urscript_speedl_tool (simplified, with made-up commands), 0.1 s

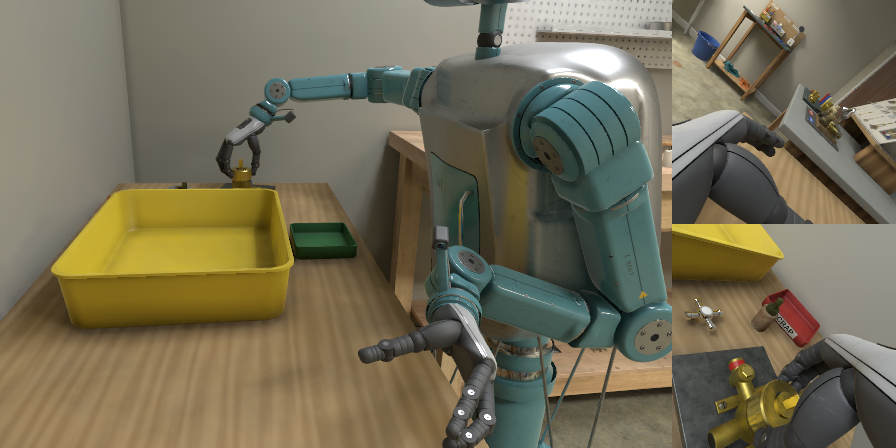R -231 316 1303, 1 100 0, -88 1 -47, 45, tips 15 17 124, 22 77 125, 4 78 125. L 85 313 420, -78 13 -61, -62 -17 77, 96, tips 15 12 123, 21 -106 124, 4 -106 125. Base. Camera 390, 1 33 95, 100 -4 0

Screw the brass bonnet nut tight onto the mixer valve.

right: speedl(in_tool([0.000, 0.000, 0.000, 0.03, 0.00, 1.52]), a=5)
right: rq_move(174)
right: set_thumb([0.000, 0.000, 0.000])
right: set_index([0.000, 0.000, 0.000])
right: set_middle([0.000, 0.000, 0.000])
left: speedl(in_tool([0.000, 0.000, 0.000, 0.00, 0.00, 0.00]), a=5)
left: rq_move(0)
left: set_thumb([0.000, 0.000, 0.000])
left: set_index([0.000, 0.000, 0.000])
left: set_middle([0.000, 0.000, 0.000])
set_base([0.000, 0.000, 0.00])
